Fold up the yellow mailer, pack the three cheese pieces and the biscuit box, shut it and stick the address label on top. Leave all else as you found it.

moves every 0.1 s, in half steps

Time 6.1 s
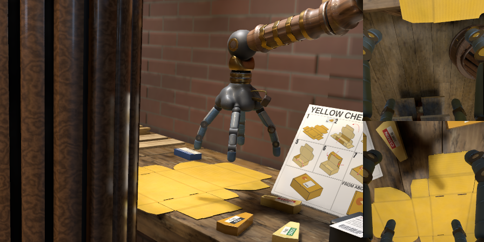C509 R539576600500600500403500522196t500390679i609500679m500609679r391500679e600474521 L406586624500600500597500478196t500610679i610500679m500390679r390500679e456523532

R498498498 L498498498
B500502498
L498500498 B502509492
B504518484
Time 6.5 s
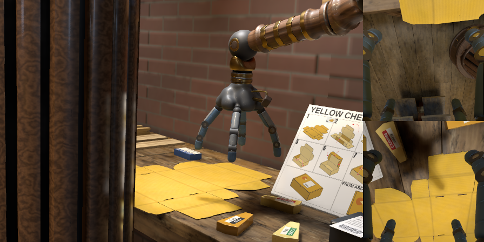C509 R540576599500600500403500524196t500390679i609500679m500609679r391500679e599474520 L407586625500600500597500476196t500610679i610500679m500390679r390500679e455523532

B506527476
B507535470
B509543463
B511549457
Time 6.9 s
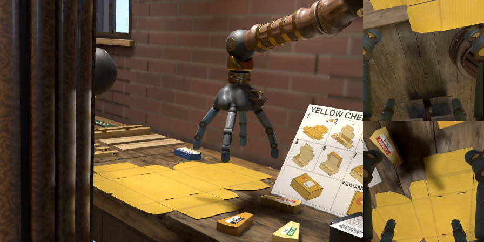C509 R538576597500600500406500533196t500390679i609500679m500609679r391500679e590474513 L408586636500600500594500467196t500610679i610500679m500390679r390500679e448523538

B513555451
B514559447
B515563444
B516565442
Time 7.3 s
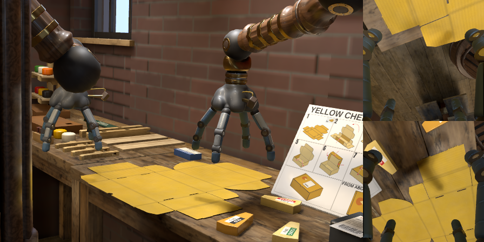C509 R535576592500600500413500548196t500390679i609500679m500609679r391500679e573474501 L414586652500600500588500452196t500610679i610500679m500390679r390500679e437523549

B517567441
B517567440
B516566441
B515563443
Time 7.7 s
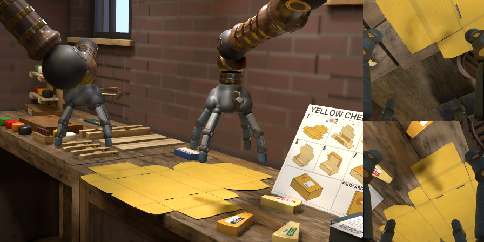C509 R531576588500600500423500563196t500390679i609500679m500609679r391500679e552474491 L422586669500600500577500437196t500610679i610500679m500390679r390500679e427523563

B514560446
B513556450
B512551455
B510544461
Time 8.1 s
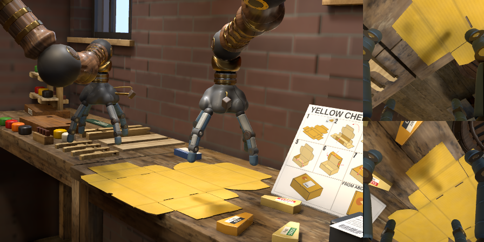C509 R527576585500600500433500574196t500390679i609500679m500609679r391500679e533474486 L432586681500600500567500426196t500610679i610500679m500390679r390500679e421523576

B508536468
B506529475
B504521481
B502512489
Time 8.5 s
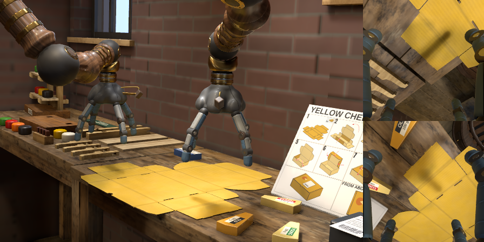C509 R525576584500600500438500579196t500390679i609500679m500609679r391500679e523474484 L437587687500600500562500421196t500610679i610500679m500390679r390500679e418523583

hold
hold
hold
hold
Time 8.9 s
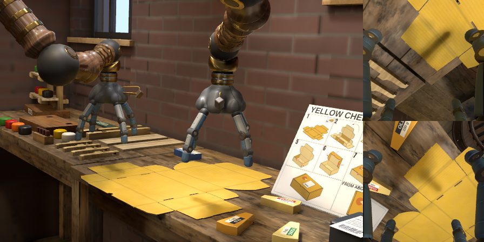C509 R526576584500600500438500579196t500390679i609500679m500609679r391500679e522474484 L437586686500600500562500421196t500610679i610500679m500390679r390500679e418523584

hold
hold
R484500501504502502500t500504500i496500500m500496500r504500500 Lt500496500i495500500m500505500r505500500
R468506499510504506500t500510500i490500500m500490500r510500500 Lt500490500i490500500m500510500r510500500
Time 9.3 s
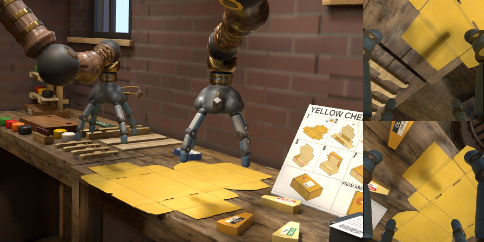C509 R523576584499600502439498579195t500393679i607500679m500607679r393500679e522475484 L437587687500600500562500421195t500607679i607500679m500393679r393500679e418523584

R448512500516504509500t500512500i488500500m500488500r512500500 Lt500488500i488500500m500512500r512500500
R432516500520506513500t500510500i489500500m500489500r511500500 Lt500490500i489500500m500511500r511500500
R418518503525508515500t500507500i489500500m500489500r511500500 Lt500493500i489500500m500511500r511500500
R408522503529508517500t500505500i489500500m500489500r511500500e456560438 Lt500495500i489500500m500511500r511500500
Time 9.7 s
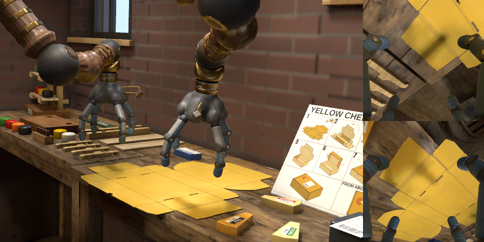C509 R508580585489598518444479580168t500405679i593500679m500593679r407500679e516484473 L437586686500600500562500421168t500595679i593500679m500407679r407500679e418523584

R406522503529508517500t500505500i489500500m500489500r511500500 Lt500495500i489500500m500511500r511500500
R406522503529510517500t500506500i489500500m500489500r511500500 Lt500494500i496500500m500504500r504500500
R408524503529510519500t500507500i489500500m500489500r511500500 Lt500493500i496500500m500504500r504500500
R408524503531508519500t500508500i489500500m500489500r511500500 Li500500499m500500499r500500499
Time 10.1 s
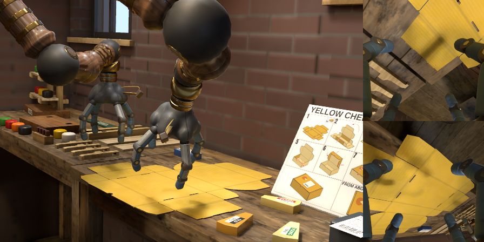C509 R488586587479589540454455577147t500413679i579500679m500579679r421500679e503498458 L437586686500600500562500421153t500587679i585500679m500415679r415500679e418523584

R408524501531508517500t500509500i489500500m500489500r511500500 Li489500500m500511500r511500500
R408522501529510517500t500509500i489500500m500489500r511500500 Lt500501500i498500500m500502500r502500500
R414520503527508517500t500509500i488500500m500488500r512500500 Lt500499499i498500500m500502500r502500500
R424520503523506515500t500509500i488500500m500488500r512500500 Lt500497500i503500500m500497500r497500500
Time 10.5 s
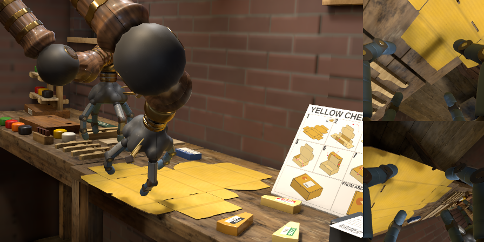C509 R471589588472577557465436568126t500423679i568500679m500568679r432500679e485511446 L437586686500600500562500421147t500586679i581500679m500419679r419500679e418523584

R442516502516506511500t500509500i495500500m500495500r505500500
R460510501512504508500t500511500i495500500m500495500r505500500
R480504499t500512500 Lt500499500
Rt500502500i493500499m500493499r507500499
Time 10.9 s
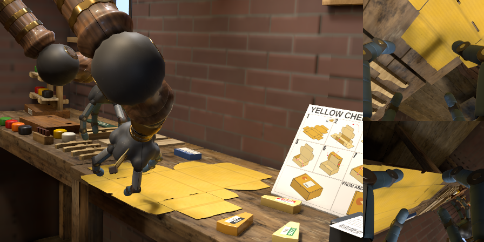C509 R462592588470569565471428563104t500437679i560500679m500560679r440500679e478514442 L437586686500600500562500421146t500583679i582500679m500418679r418500679e418523584

Rt500509498i483500496m500483496r517500496
Rt500502499i498500499m500498499r502500499
Rt500503500i505500501m500505501r495500501
hold
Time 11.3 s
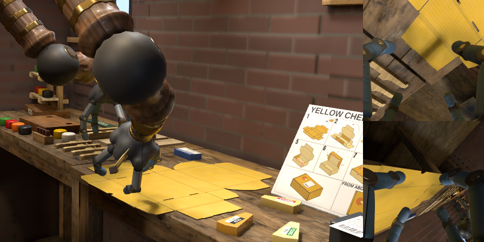C509 R462592588470570565471428563097t500440679i557500678m500557678r443500678e478514442 L437586686500600500562500421145t500583679i582500679m500418679r418500679e418523584

R496498500 L496498498
R494498500i502500500m500502500r498500500
L496498500
hold
hold
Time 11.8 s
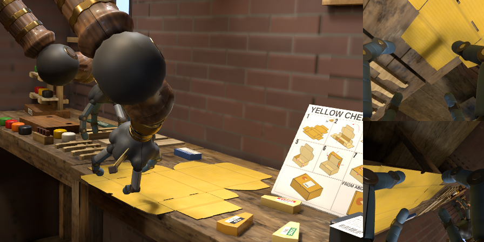C509 R462592588470570565471428563101t500440679i560500679m500560679r440500679e478514442 L437586686500600500562500421145t500583679i582500679m500418679r418500679e418523584

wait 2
L500498502
L506494504502502498500
L512492508502504496500
L518490511502506496500e498502512
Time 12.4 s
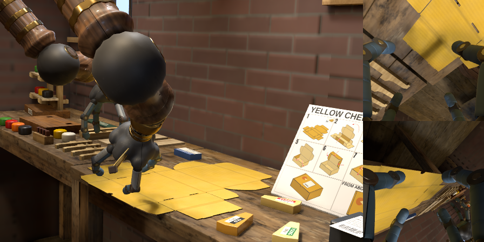C509 R462592588470570565471428563101t500440679i560500679m500560679r440500679e478514442 L439585687501600501561500420145t500583679i582500679m500418679r418500679e418522585

L525486515504508494500e495506514
L531482519506510492500e497504514
L535478521506512492500e501502518
L541476519506512492500e499502520
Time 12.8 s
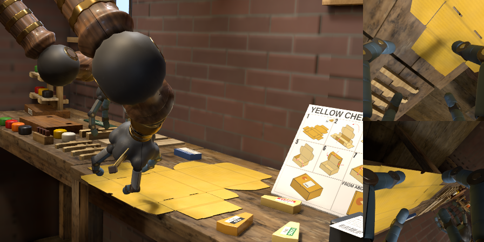C509 R462592588470570565471428563101t500440679i560500679m500560679r440500679e478514442 L446582691506600504554500416145t500583679i582500679m500418679r418500679e417523588

L547474518506514490500e497504520
L551472520508516490500e497504522
L553472520508518488500e497506522
L557470516508520488500e495506524
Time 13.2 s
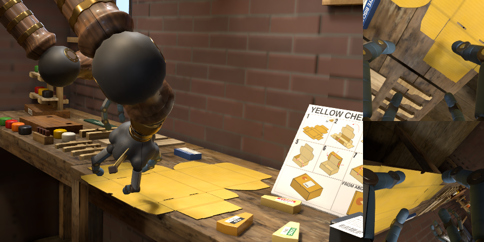C509 R462592588470570565471428563101t500440679i560500679m500560679r440500679e478514442 L458576695513599508544501410145t500583679i582500679m500418679r418500679e417524592

L560468512508522488500e493506526
L562468510510524488500e491506526
L564470506510526490500e491508528
L564472498508526490500e491508528
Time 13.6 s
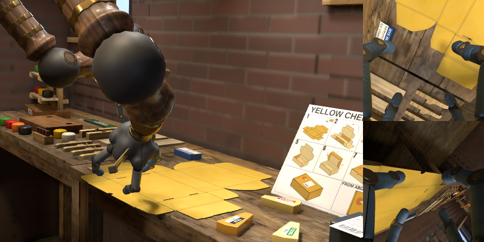C509 R462592588470570565471428563101t500440679i560500679m500560679r440500679e478514442 L473569698522597510527504404145t500583679i582500679m500418679r418500679e415526598

L564474494506528490500e489508528
L564478486506530490500e487508528
L561482480506530490500e485510529
L559488472506532492500e483510527
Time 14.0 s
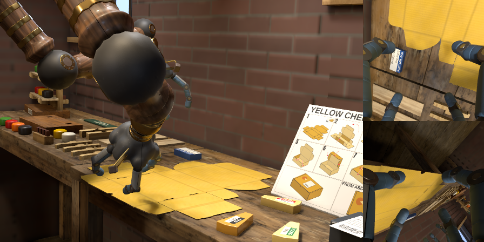C509 R462592588470570565471428563101t500440679i560500679m500560679r440500679e478514442 L486565695528595509509507401145t500583679i582500679m500418679r418500679e412527604

L555494466504532494500e483510529
L553500460502532494500e483510529
L547502458502534494500e483508529
L539502461502536494500e483506531
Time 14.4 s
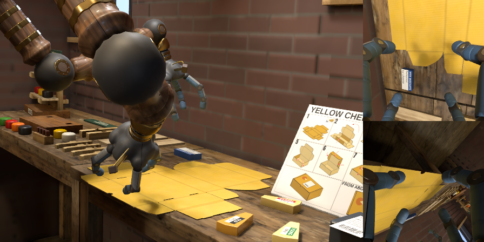C509 R462592588470570565471428563101t500440679i560500679m500560679r440500679e478514442 L498564687533594505485510402145t500583679i582500679m500418679r418500679e409530610

L533496469504538496500e487502534
L527494475504538496500e489500538
L523494477504538496500e489498538
L517496475504538498500e489498538
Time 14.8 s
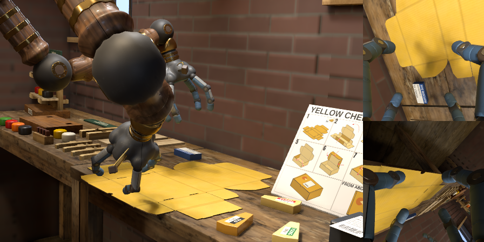C509 R462592588470570565471428563101t500440679i560500679m500560679r440500679e478514442 L506564680535594498459514410145t500583679i582500679m500418679r418500679e406530617

L511500476504538500500e489498536
L507506474504536500500e487498534
L501510472504536500500e487498534
L497516472502536502500e487498532
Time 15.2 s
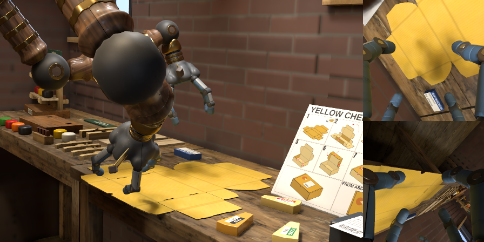C509 R462592588470570565471428563101t500440679i560500679m500560679r440500679e478514442 L509565673533594492432517428145t500583679i582500679m500418679r418500679e402530625

L491522474500534504500e487496532
L487524474500532504500e487496530
L483526475500530504500e485498529
L481528475498530504500e485498529
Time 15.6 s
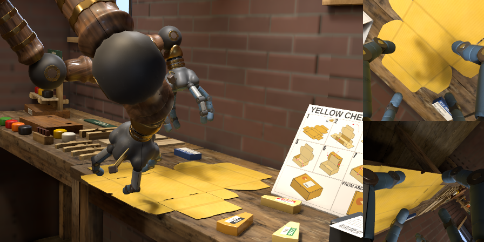C509 R462592588470570565471428563101t500440679i560500679m500560679r440500679e478514442 L507571667526595485416515447145t500583679i582500679m500418679r418500679e399530631

L479520481502530506500e491494528
L482502495508532508500e501488530
L486488509514534507500e507482532
L486484513514532507500e507480532
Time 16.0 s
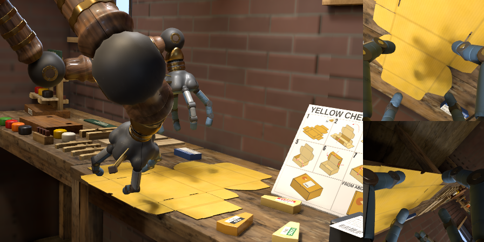C509 R462592588470570565471428563101t500440679i560500679m500560679r440500679e478514442 L503573665518597486405513470145t500583679i582500679m500418679r418500679e397529636

L482488513512530508500e505482528
L482490513512528510500e505484526
L482492513512526510500e505484526
L482492513510522508500e503484522
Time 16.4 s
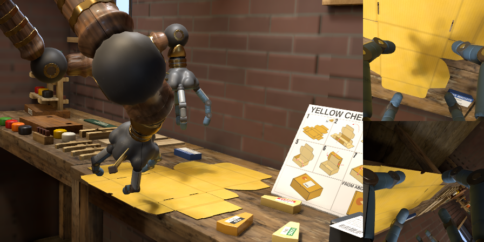C509 R462592588470570565471428563101t500440679i560500679m500560679r440500679e478514442 L500571668509599493401508493145t500583679i582500679m500418679r418500679e397526642

L482492513508520508500e503486520
L482496511506518508500e505488518
L484496509506514506500e505490516
L488496508506512506500e503488514
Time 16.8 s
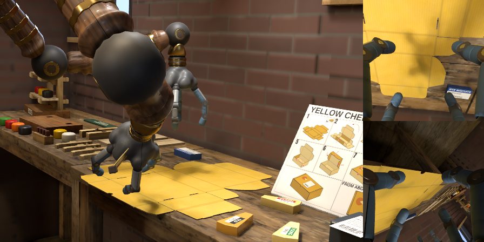C509 R462592588470570565471428563101t500440679i560500679m500560679r440500679e478514442 L497570671503600498400503507145t500583679i582500679m500418679r418500679e397525645

L490496508504508504500
L492498504502506504500
L492498502
L494498500500502500500
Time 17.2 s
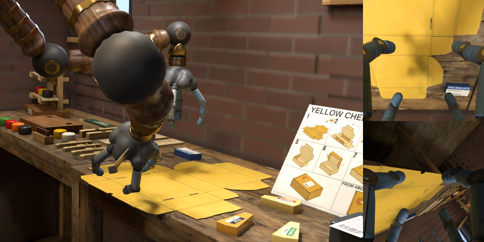C509 R462592588470570565471428563101t500440679i560500679m500560679r440500679e478514442 L495570672500600500401500512145t500583679i582500679m500418679r418500679e397524647

hold
hold
L494512496
L490530490
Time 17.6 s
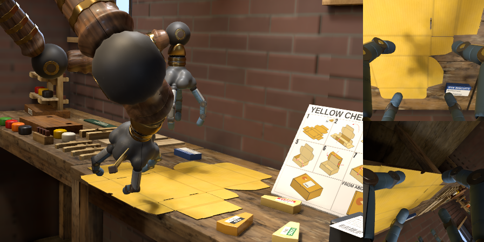C509 R462592588470570565471428563101t500440679i560500679m500560679r440500679e478514442 L495571672500600500401500512145t500583679i582500679m500418679r418500679e396524646

L483552483
L481568479
L477584473
L475590471
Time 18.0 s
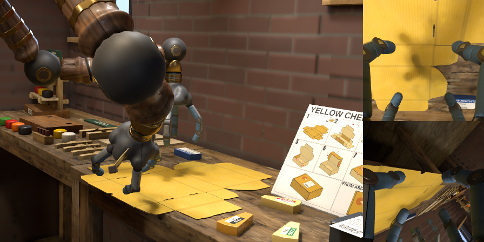C509 R462592588470570565471428563101t500440679i560500679m500560679r440500679e478514442 L492586667500600500401500512145t500583679i582500679m500418679r418500679e391530641

L473592471
L475586473
L479572479
L485556485
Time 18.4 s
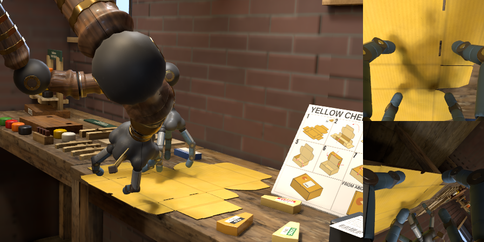C509 R462592588470570565471428563101t500440679i560500679m500560679r440500679e478514442 L487604661500600500401500512145t500583679i582500679m500418679r418500679e386536635

L492540492
L496532496
L498526500
L496528500
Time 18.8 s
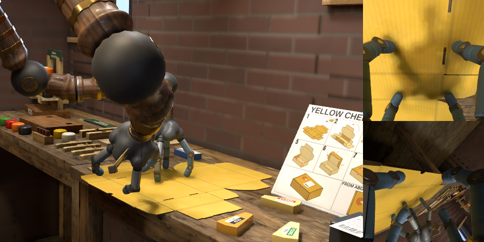C509 R461592588470570565471428563101t500440679i560500679m500560679r440500679e478514442 L486610660501600500401501512145t500583679i583501678m500419679r418501678e385536634

L496530498m499498500
L496530498500500502500r498498501
hold
Li499498501
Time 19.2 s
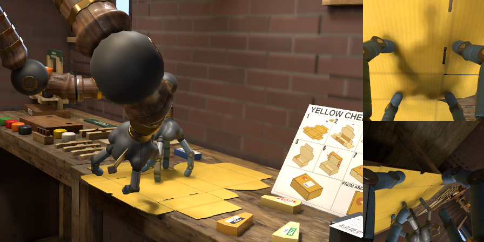C509 R461592588470570565471428563101t500440679i560500679m500560679r440500679e478514443 L487611661501600500401501512145t500583679i583502678m501419678r418502678e386536634

R500500502 Li499497502m499497501r498497501
R498514502502502500500 Lt500499500
R496532502504504502500 Lm498496501r497496502
R494552504506504504500 L494530498i499496502
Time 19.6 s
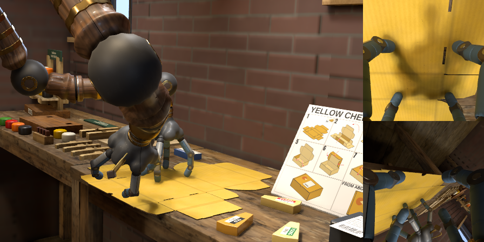C509 R461595588470568567472427562101t500440679i560500679m500560679r440500679e477515443 L487610661501600500401501512145t500583679i583501678m501419679r418502678e386536634

R496564506508508504500
R503556514508516502500 Lm498496500r496496501
R511538524506524502500 Li498496502r495495501
R517514531506528502500
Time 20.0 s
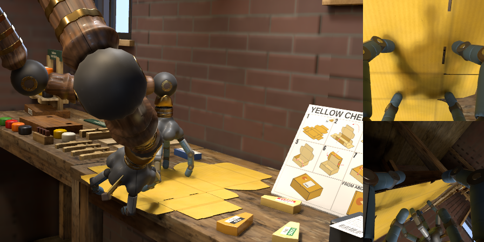C509 R462607591476563574481423560101t500440679i560500679m500560679r440500679e470522444 L487610661501600500401501512147t500583679i584501678m499416679r419501679e386536634

R521494533504528500500e436540502 Li497495502m499499499r494495501
R517462525e478514501 Lr494495501
R513438520498500500500e516492501 Lm500500499r494495501
R519434521492486498500t500502500e549482516 Lm501502500r493495501
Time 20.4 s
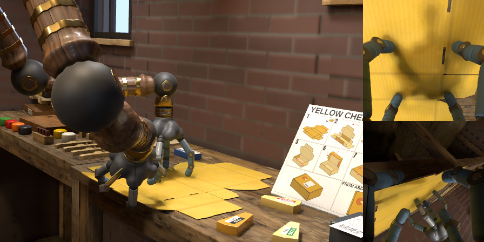C509 R466601596484562576488422561104t500437679i560500679m500560679r440500679e465525445 L486610661500600500401500512148t500582679i583500679m499415678r419501679e386536634

R523440531488480496500t500504499e569478537
R533448539490482496500t500505499e558490546 Lr493494501
R544456544494490496500t500505499e538502547
R552470546t500505500e532504547 Lm501501500
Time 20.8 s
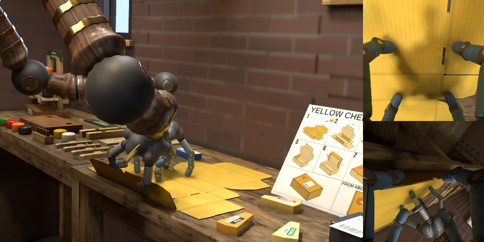C509 R473590603478568570480427565103t500437679i560500679m500560679r440500679e475523453 L486610661500600500401500512147t500582679i583499679m499416679r418501679e386536634

R554486548500498498500t500506499e534502549 Lr493494501
R552504546t500507499e528502547 Li498497502
R546518540t500508499e522504543 Lr493494501
R537522531e513504534 Li498498502
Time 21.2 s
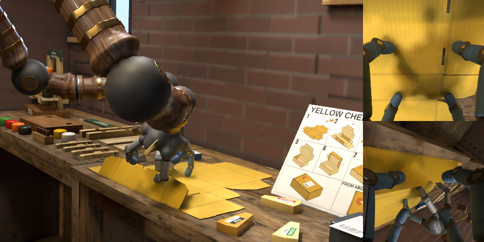C509 R483591612477569569480427566099t500442678i560500679m500560679r440500679e481524463 L486610661500600500401500511146t500582679i583499679m500417679r418500679e386536634

R525520521
R506506506
R486492493t500497501 Li500500501
R465480477t500495502 Li501501501
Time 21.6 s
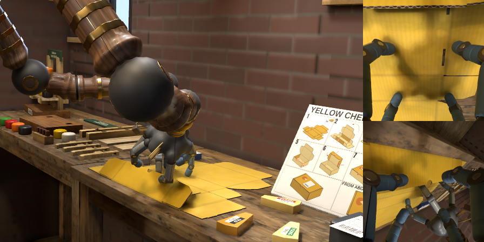C509 R485592613478569569480427566093t500447677i560500679m500560679r440500679e482524464 L487610661500600500401500511146t500583679i581497679m500417679r416499679e386536634

R449478462t500493502
R440490448t500493501 Li501501501
R444508436502496500500t500495501 Li502502501r495495500
R481516425502494500500t500498500
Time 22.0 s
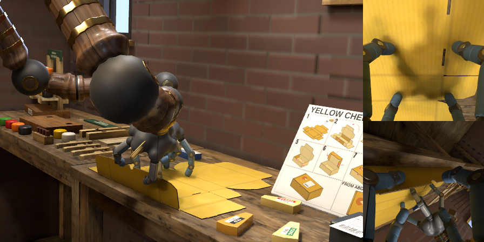C509 R474590602478568570479427565101t500440679i560500679m500560679r440500679e475523452 L487610661500600500401500511146t500583679i581498679m500417679r416499679e386536634

R521518419500494502500e512452442 Lr495496500
R539516425500492502500t500501499e518450451 Li503503502r496496501
R538514435 Li503503502r496496501
R530510453500496500500 Li504503502
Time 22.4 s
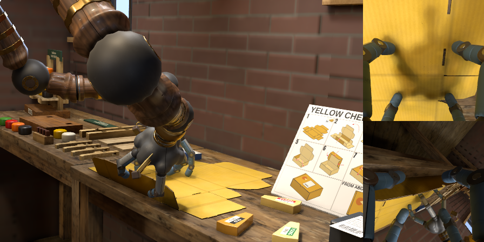C509 R480593586475567570477426563101t500440679i560500679m500560679r440500679e477513440 L487610661500600500401500511146t500583679i581499679m500417679r416500679e386536634

R519506469500496502500 Li504503502r496496501
R507502486
R502500498 Li504504501
Li504504501r496496501
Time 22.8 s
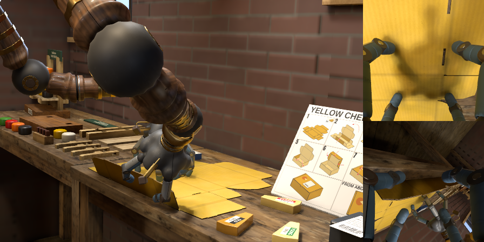C509 R483594581473567569476426563101t500440679i560500679m500560679r440500679e478511438 L487610661500600500401500511146t500583679i581499679m500417679r417500679e386536634

Li505504501
Lr496496501
Li505504501
Li505505501
R500500502
Li506505501
hold
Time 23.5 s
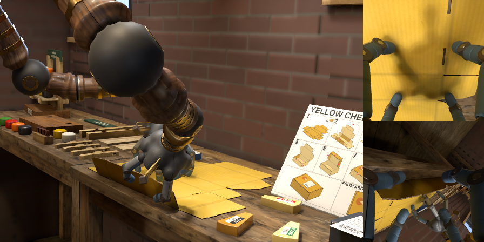C509 R483594581473567569476426563101t500440679i560500679m500560679r440500679e478511438 L487610661501600500401501510146t500583679i582499679m500417679r417500679e386536634

R498500502
Li506505501
R504498506
R517492513500498498500 Lr496496500
R531484523502494500500 Li507505501
R545478534502490502500
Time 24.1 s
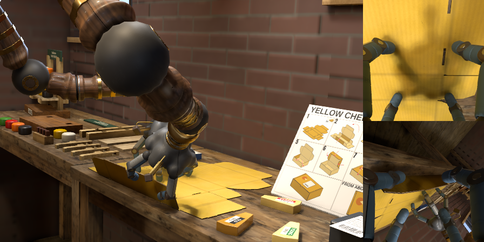C509 R487592584472567569475425562101t500440679i560500679m500560679r440500679e481510441 L487610661501600500401501510146t500583679i582499679m500417679r417500678e386536634

R546476550502482502500 Li507506501
R532476567504474500500 Lr497496501
R513480574504468500500
R491488570502466500500 L490530494
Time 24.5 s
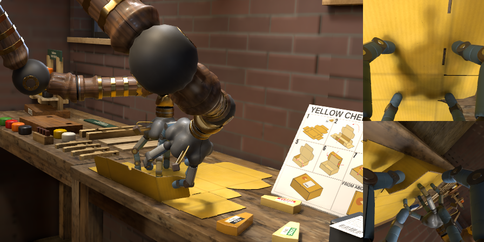C509 R494587596458565564465424554102t500439679i560500679m500560679r440500679e492511457 L487610661500600500401501510146t500583679i582500679m500417679r417500678e386536634

R472494561500466500500t500502500e545498588 Li508506500
R458500554500466498500e539496583
R451506542498468496500e531496577
R445512532498468496500e525496571
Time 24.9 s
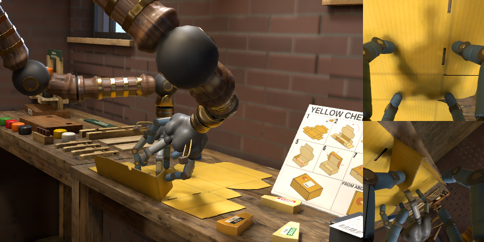C509 R485587607444565550451424544100t500440679i560500679m500560679r440500679e501510475 L487610661501600500401501510146t500583679i583500679m500417679r418500678e386536634

R445516522498470494500 Lr496496502
R444518510496472494500
R454516504496478496500 Li507506501
R464512501498484496500
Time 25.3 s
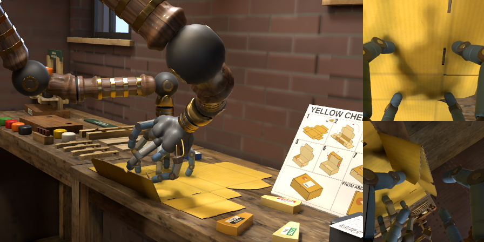C509 R474591610437569536441427534100t500441679i560500679m500560679r440500679e504509486 L487610661501600500401501510146t500583679i583500679m500417679r418500679e386536634

R480502497t500501501 Lr495496501
R500484492500502502500
R519462485500512504500
R533442477502522504500e502480440 Li508506501
